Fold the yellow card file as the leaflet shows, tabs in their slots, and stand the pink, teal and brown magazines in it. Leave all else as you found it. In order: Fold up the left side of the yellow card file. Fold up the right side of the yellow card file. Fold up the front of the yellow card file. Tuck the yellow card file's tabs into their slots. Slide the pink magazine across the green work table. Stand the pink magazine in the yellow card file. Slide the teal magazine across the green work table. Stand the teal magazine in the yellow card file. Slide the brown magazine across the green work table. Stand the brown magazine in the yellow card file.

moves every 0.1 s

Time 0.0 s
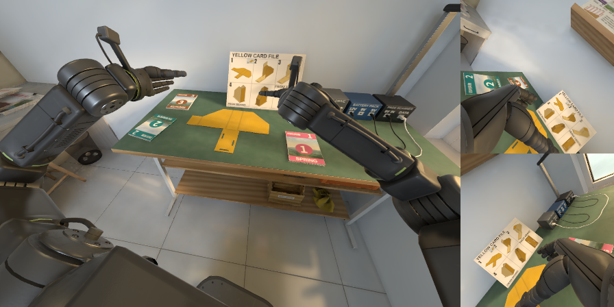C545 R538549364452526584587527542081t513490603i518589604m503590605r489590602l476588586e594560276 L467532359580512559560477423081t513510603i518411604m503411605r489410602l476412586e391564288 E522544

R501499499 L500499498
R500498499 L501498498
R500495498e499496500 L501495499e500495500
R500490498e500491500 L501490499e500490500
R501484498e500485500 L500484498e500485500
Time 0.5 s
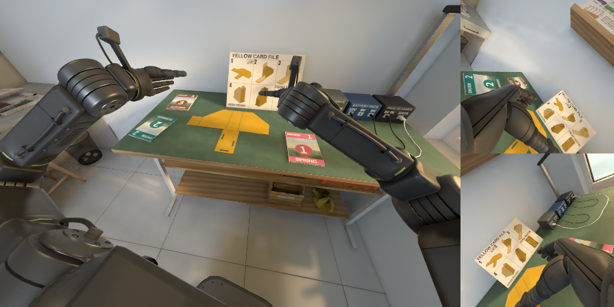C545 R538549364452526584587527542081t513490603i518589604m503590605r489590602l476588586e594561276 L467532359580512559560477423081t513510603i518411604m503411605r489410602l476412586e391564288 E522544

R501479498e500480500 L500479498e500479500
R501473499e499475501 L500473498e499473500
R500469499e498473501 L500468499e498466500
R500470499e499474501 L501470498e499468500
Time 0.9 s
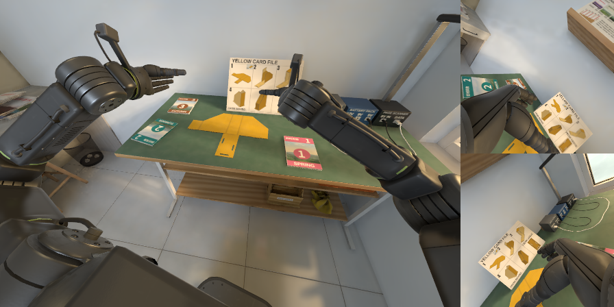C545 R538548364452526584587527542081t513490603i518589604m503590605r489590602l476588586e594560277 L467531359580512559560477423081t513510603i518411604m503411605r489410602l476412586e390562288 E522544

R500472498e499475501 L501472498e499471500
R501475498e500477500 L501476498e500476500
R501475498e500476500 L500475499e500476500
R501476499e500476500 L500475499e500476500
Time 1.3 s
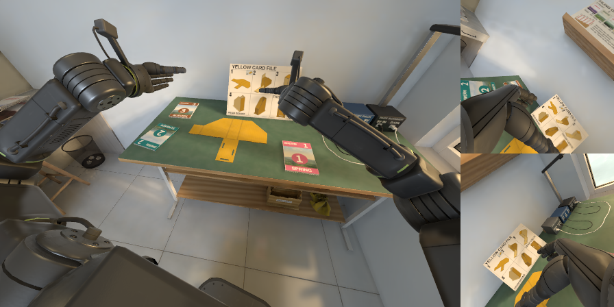C545 R538547364452526583587527542081t513490603i518589604m503590605r489590602l476588586e594559277 L467530359580512559560477423081t513510603i518411604m503411605r489410602l476412586e390561288 E522544

R501476499e500477500 L500476498e500476500
R501478499e499479500 L501478498e500478500
R501475498e499477500 L501476498e500476500
R500473498e499474500 L501473498e500473500
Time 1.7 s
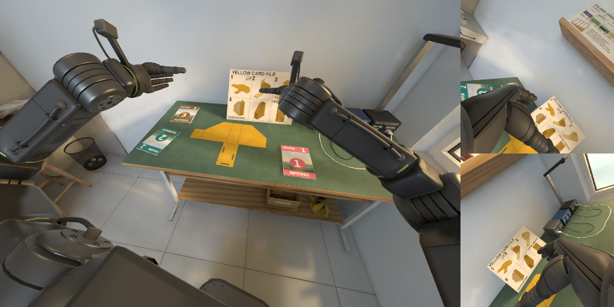C545 R538547364452526584587527542081t513490603i518589604m503590605r489590602l476588586e594560277 L467531359580512559560477423081t513510603i518411604m503411605r489410602l476412586e390561288 E522544

R500471498e500472500 L500471498e500471500
R500474498e500474500 L500473498e500474500
R501474499e500475500 L500473499e500474500
R501473499e500474500 L500473499e500473500
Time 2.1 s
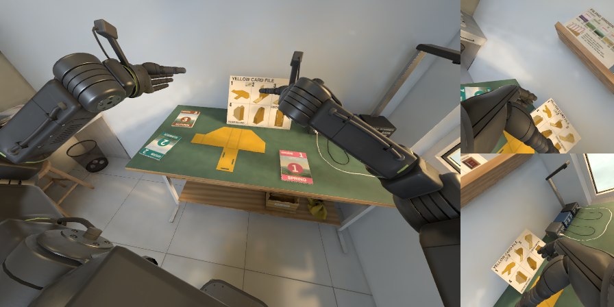C545 R538547364452526584587527542081t513490603i518589604m503590605r489590602l476588586e594559277 L467530359580512559560477423081t513510603i518411604m503411605r489410602l476412586e390561288 E522544

R501474499e500475500 L501475499e500475500
R501474498e500475500 L501474498e500474500
R501473498e500475500 L501473498e500474500
R501473498e500473500 L500472498e500473500
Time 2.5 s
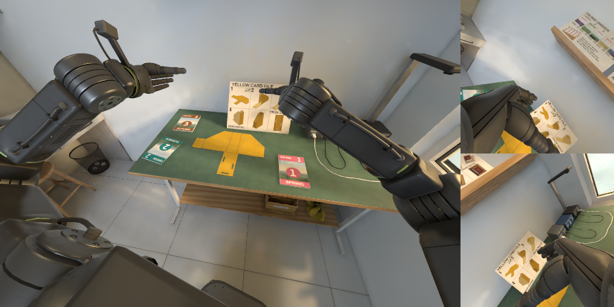C545 R538547364452526584587527542081t513490603i518589604m503590605r489590602l476588586e594558277 L467531359580512559560477423081t513510603i518411604m503411605r489410602l476412586e390560288 E522544

R500473498e499474500 L500473498e500473500
R500473498e499474500 L500473498e500473500
R500472498e499473500 L501472498e500472500
R501471498e499472500 L501471498e500470500
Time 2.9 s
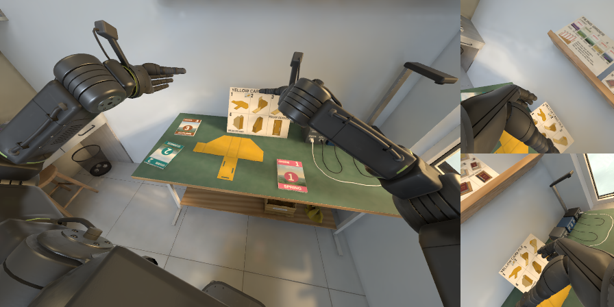C545 R538547364452526584587527542081t513490603i518589604m503590605r489590602l476588586e594559277 L467531359580512559560477423081t513510603i518411604m503411605r489410602l476412586e390560288 E522544

R501471499e500471500 L501471498e500471500
R501471499e500472500 L500471498e500472500
R501474498e500474500 L500474498e500476500
R501479498e500477500 L500478498e501481500
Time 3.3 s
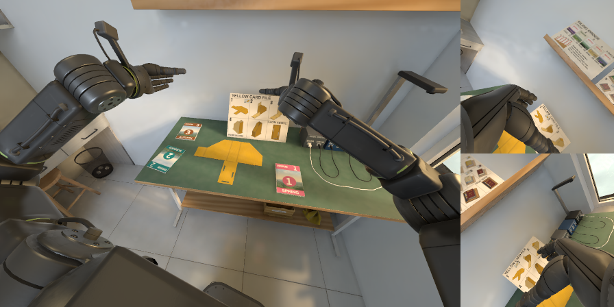C545 R538547364452526584587527542081t513490603i518589604m503590605r489590602l476588586e594560277 L467531359580512559560477423081t513510603i518411604m503411605r489410602l476412586e390562288 E522544

R501484498e500482499 L501484498e501486500
R500490498 L501490498
hold
hold
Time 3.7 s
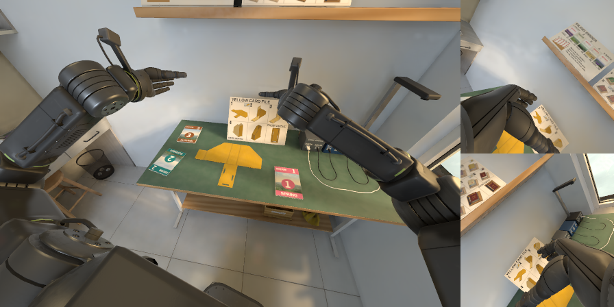C545 R538549364452526584587527542081t513490603i518589604m503590605r489590602l476588586e594561276 L467533359580512559560477423081t513510603i518411604m503411605r489410602l476412586e391564288 E522544

hold
hold
B504504499
B510511499
R500500501 B517518498
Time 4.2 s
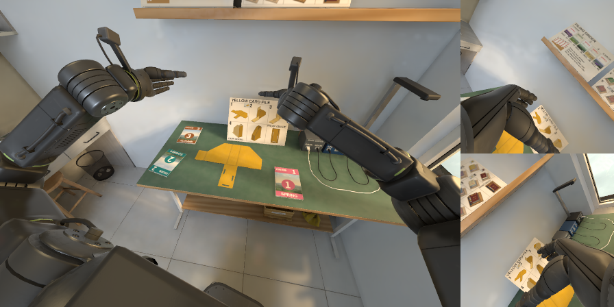C545 R538549364452526584587527542081t513490603i518589604m503590605r489590602l476588586e593561279 L467532359580512559560477423081t513510603i518411604m503411605r489410602l476412586e390564291 E522544

B523525496
B530532495
B535537495
B540542495
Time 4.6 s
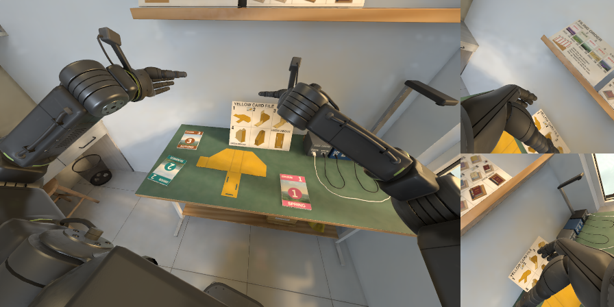C545 R538549364452526583587527542081t513490603i518589604m503590605r489590602l476588586e594561277 L467533359580512559560477424081t513510603i518411604m503411605r489410602l476412586e390564289 E522544

B543546494
B545548493
B547549493
B547549493
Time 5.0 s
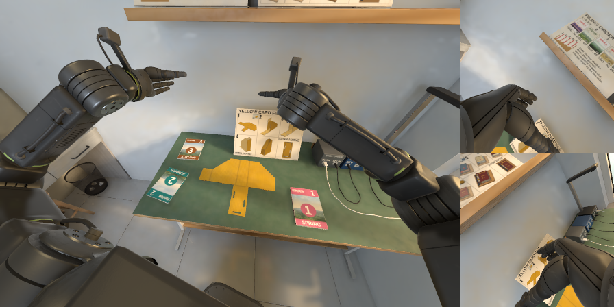C545 R538549364452526584587527542081t513490603i518589604m503590605r489590602l476588586e594561277 L467533359580512559560477424081t513510603i518411604m503411605r489410602l476412586e391564288 E522544

B546549493
B544547493
B541543494
B536539495
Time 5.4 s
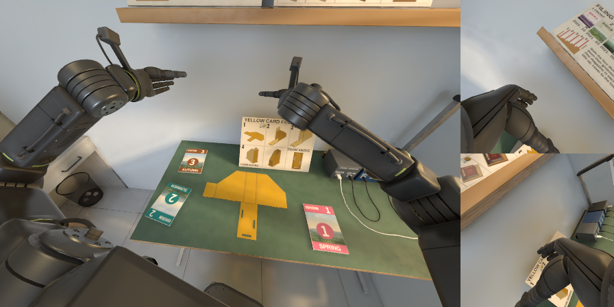C545 R538549363452526583587527542081t513490603i518589604m503590605r489590602l476588586e595561275 L467533359580512559560477424081t513510603i518411604m503411605r489410602l476412586e391564287 E522544

B531534496
B526527496
B520520497
B512513498
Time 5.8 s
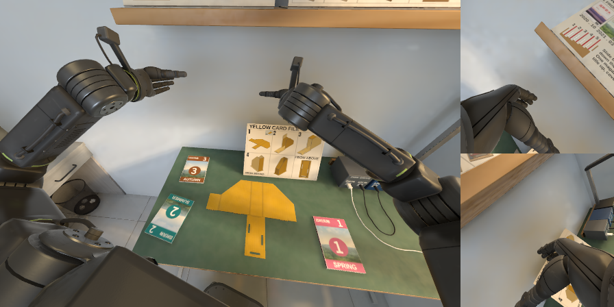C545 R539549363452526583587527542081t513490603i518589604m503590605r489590602l476588586e595561275 L468533358580512559560477423081t513510603i518411604m503411605r489410602l476412586e391563287 E522544

B505506499
hold
hold
hold
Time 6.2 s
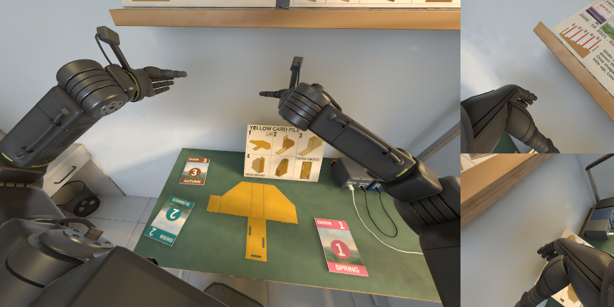C545 R538549363452526584587527542081t513490603i518589604m503590605r489590602l476588586e595561276 L468532358580512559560477423081t513510603i518411604m503411605r489410602l476412586e391564288 E522544

hold
hold
hold
hold
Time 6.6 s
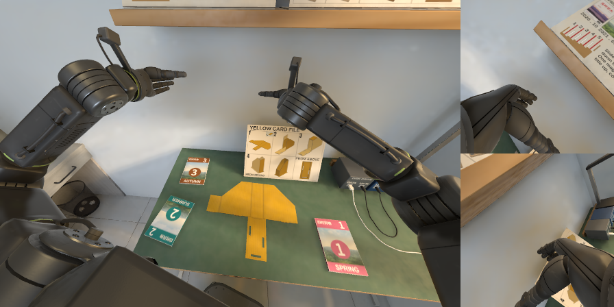C545 R538549364452526583587527542081t513490603i518589604m503590605r489590602l476588586e594561276 L467533359580512559560477424081t513510603i518411604m503411605r489410602l476412586e391564288 E522544

hold
L501499498
L503502503502502502500
L507507510505505506500e502504502
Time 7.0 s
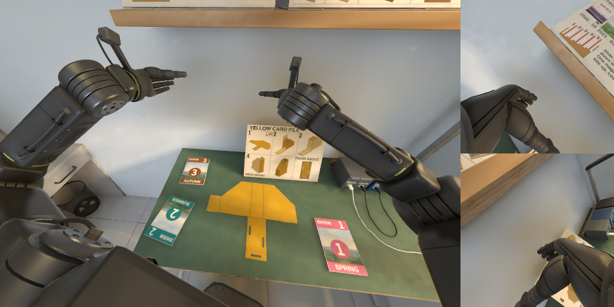C545 R538549364452526584587527542081t513490603i518589604m503590605r489590602l476588586e594561276 L467533359580512559560477423081t513510603i518411604m503411605r489410602l476412586e391564288 E522544

L512515517509509512500e504507503
L519524524513513518500e505512505
L525536529518517524500e507515506
L532550530524520531500
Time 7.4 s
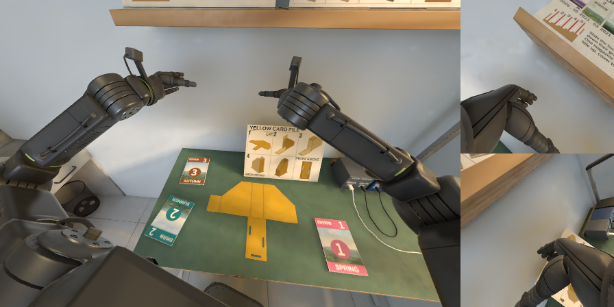C545 R538549364452526584587527542081t513490603i518589604m503590605r489590602l476588586e594561276 L473540367585520550551499414081t513510603i518411604m503410605r489410602l476412586e392567290 E522544

L538566526529524537500
L544583517534528542500
L546602507539531545500
L542622502542531545500
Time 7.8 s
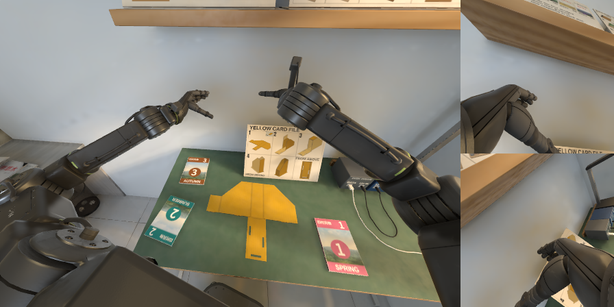C545 R538549364452526584587527542081t513490603i518589604m503590605r489590602l476588586e594561276 L487567374583543535513547413081t513510603i518411604m503410605r489410602l476412586e396575292 E522544

L535640499541529542500
L528651492536527538500
L525654478529526535500e540558495
L524647462522526532500e540554490
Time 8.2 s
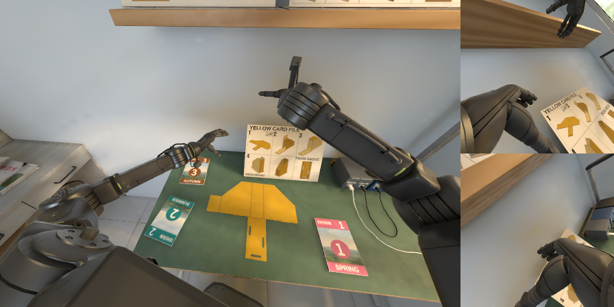C545 R538549363452526584587527542081t513490603i518589604m503590605r489590602l476588586e594561276 L497615373569563535460574446081t513510603i518411604m503410605r489410602l476412586e407593292 E522544

L522632450515526528500e537546488
L518608447510524523500e530533489
L513578455506519517500e522522492
L507547469503512510500e514512496
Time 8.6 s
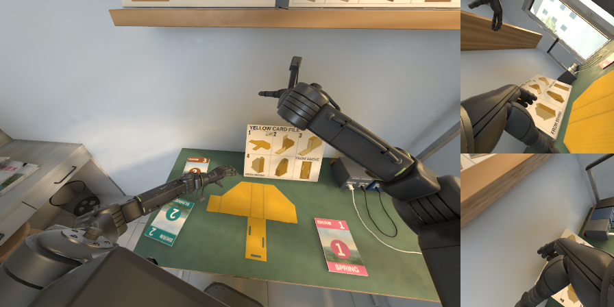C545 R538549363452526584587527542081t513490603i518589604m503590605r489590602l476588586e594561276 L503655357559576528429565472081t513510603i518411604m503410605r489410602l476412586e418607288 E522544

L503522484501506505500e507505499
hold
hold
hold
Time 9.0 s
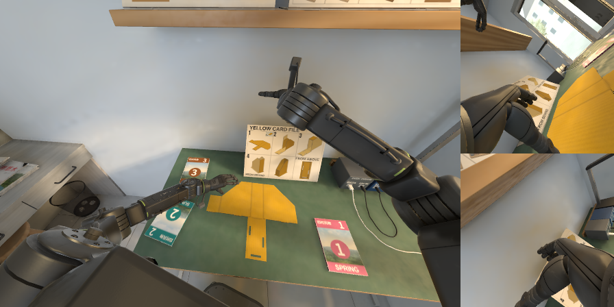C545 R538549364452526584587527542081t513490603i518589604m503590605r489590602l476588586e594561276 L503661353557578525425562477081t513510603i518411604m503410605r489410602l476412586e419608287 E522544

hold
hold
hold
L501498498
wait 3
R501500499
R503503501500499498500
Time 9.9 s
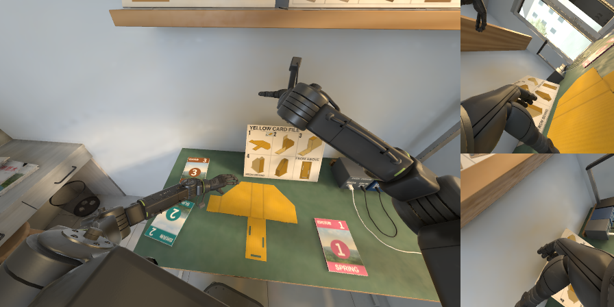C545 R538549364452526583587526542081t513490603i518589604m503590605r489590602l476588586e594561276 L504661353557578525425562477081t513510603i518411604m503410605r489410602l476412586e419608287 E522544

R507510504499497495500e502511497
R513521509498494491500e502521495
R521535514498491485500e504534490
R530550518497488480500e504544485
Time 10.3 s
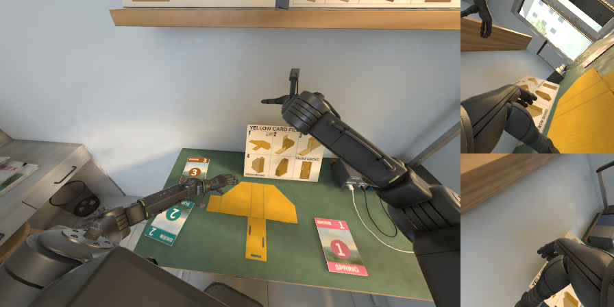C545 R542558368449534579586517548081t513490603i518589604m503590605r489590602l476588586e595566275 L504661353557578525425562477081t513510603i518411604m503410605r489410602l476412586e419608287 E522544

R540565518497486473500e504553479
R548581515497485468500e503559472
R556597508496485462500e502562465
R562611497495484457500e500562458
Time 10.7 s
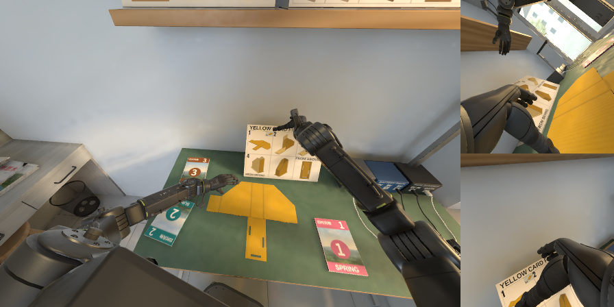C545 R559586372453557568577488563081t513490603i518589604m503590605r489590602l476588586e596585266 L504661353557578525425562477081t513510603i518411604m503410605r489410602l476412586e419608287 E522544

R564620485495484453500e498560452
R565622473497484452500e496557446
R562618461501485452500e493553441
R555610451503485454500e492547439
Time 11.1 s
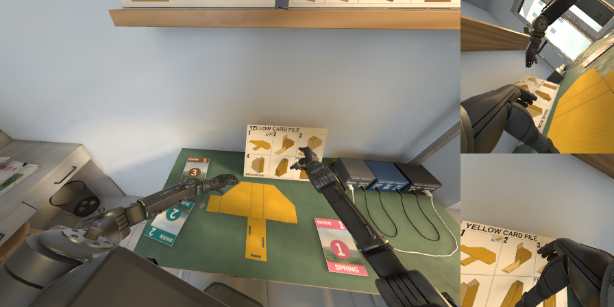C545 R581627364480578560547454576081t513490603i518589604m503590605r489590602l476588586e595604249 L503661353557578525425562477081t513510603i518411604m503410605r489410602l476412586e419608287 E522544

R544598444503484458500e491538441
R531584443501484463500e491529448
R521566449499486471500
R513546462499490479500
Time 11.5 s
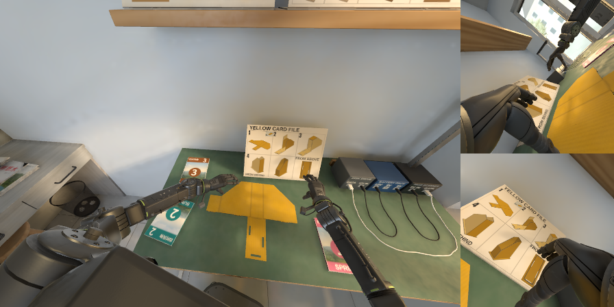C545 R592654346503581559511441580081t513490603i518589604m503590605r489590602l476588586e593615230 L503661353557578525425562477081t513510603i518411604m503410605r489410602l476412586e419608288 E522544

R507526477
R503512489500498495500
hold
hold
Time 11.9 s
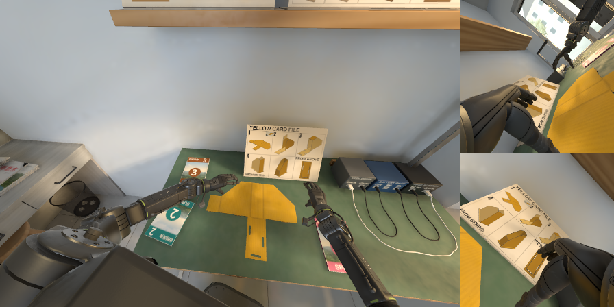C545 R593659342506581559504441580081t513490603i518589604m503590605r489590602l476588586e592617226 L504661353557578525425562477081t513510603i518411604m503410605r489410602l476412586e419608288 E522544

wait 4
R500498499
R500498498
hold
hold
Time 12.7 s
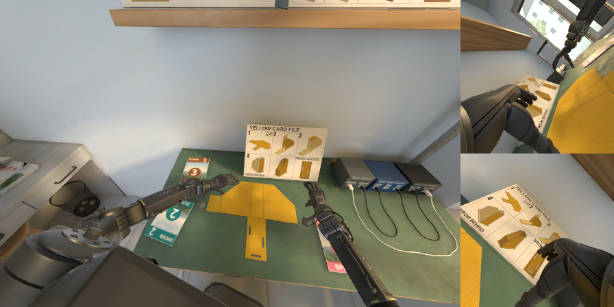C545 R593659342506581559504441581081t513490603i518589604m503590605r489590602l476588586e592617226 L504661353557578525425562477081t513510603i518411604m503410605r489410602l476412586e419608288 E522544

hold
R494505486497499501500t500502501i500498501m500497500r500497500l500498501 L495502485498500501500t500498501i500502501m500503500r500503500l500502501
R489511474494499502500t500508501i500492501m500492500r500492500l500494503 L490505472495500502500t500492501i500508501m500508500r500508500l500506503
R488517469493499503500t500511501i500488501m500488500r500488500l500492504 L488510467494500503500t500489501i500512501m500512500r500512500l500508504
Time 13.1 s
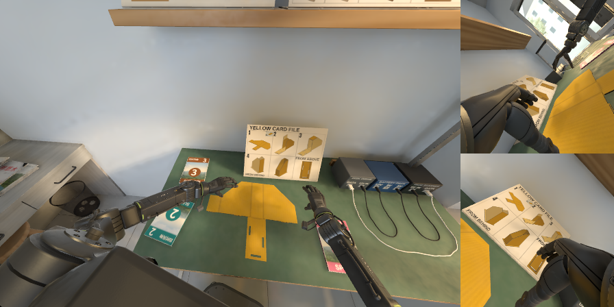C545 R591661337505583556504444583077t513495604i518583606m503584605r490584602l476584588e593617222 L501662348556580523424560475077t513505604i518417606m503416605r490415602l476416588e416607285 E522544

R490520473494500502500t500512500i500488500m500488500r500488500 L490514472495500502500t500488500i500512500m500512500r500512500
R493523483t500512500i500489500m500488500r500488500l500494503 L494519482t500488500i500511500m500512500r500512500l500506503
R496524491498500501500t500512500i500489500m500488500r500488500l500491502 L497521490498500501500t500488500i500511500m500512500r500512500l501509502
R498517496t500514500i500488500m500488500r500488500l501487502 L499516496t500486500i500512500m500512500r500512500l501513502
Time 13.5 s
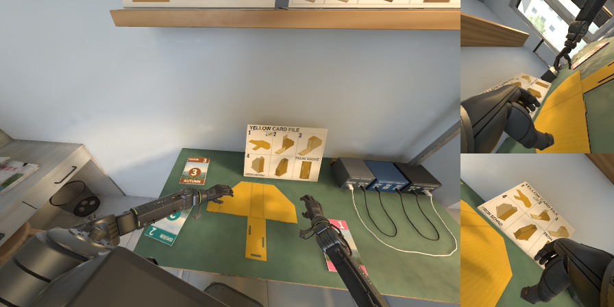C545 R589669332503585552505448585047t513509605i518569606m503569605r490569602l477574592e591619219 L500668343554582520423558472047t513491605i518431606m503431605r490431602l477426592e415608282 E522544

Rt500513500i500488500m500488500r500488500l500486501 Lt500487500i500512500m500512500r500512500l500514501
R500502498t500503500i500498500m500499500r500495500l500492500 Lt500497500i500502500m500501500r500506500l500508500
Rt501517496i500491498m500495499r500495500l500493500 L500500498t501483496i500509498m500505499r500506500l500507500
Rt500501500i500496500m500496500r500497500l500499500 Lt500499500i500504500m500504500r500503500l500501500
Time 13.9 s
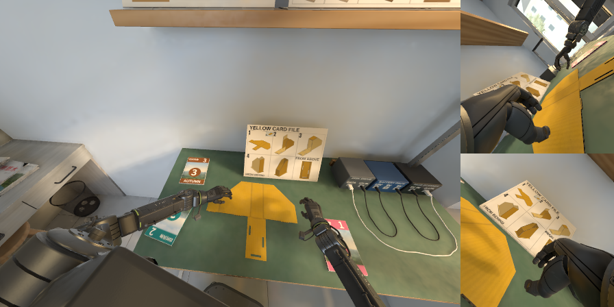C545 R589670331503585552505448585025t513523603i518559605m503562605r490560602l477562592e590619219 L499670342554582520423557472024t513477603i518441605m503438605r490440602l477438592e416609282 E522544

Rt500502500l500497500 Lt500498500l500503500
Rt500505500i500497500m500498500 Lt500494499i500504500m500503500
Rt502524492i500487496m500494498 Lt502475491i500513496m500506498
Rt500498501i500501500m500499500 Lt500502501i500499500m500501500
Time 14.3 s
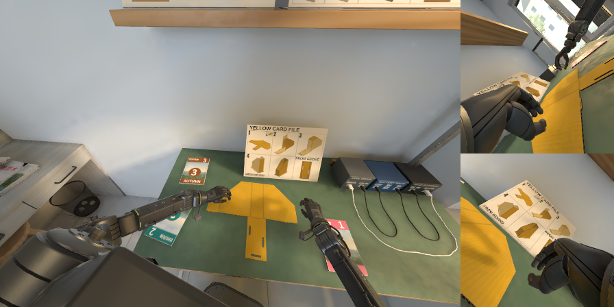C545 R589670331503585552505448585005t514535601i518550603m503556604r490558602l477560592e590619219 L499670342554582520423557472004t514464600i518450603m503445604r490442602l477440592e416609282 E522544

Lm500499500
Rt499485504 Lm500497501
L500500500
Rm500501500
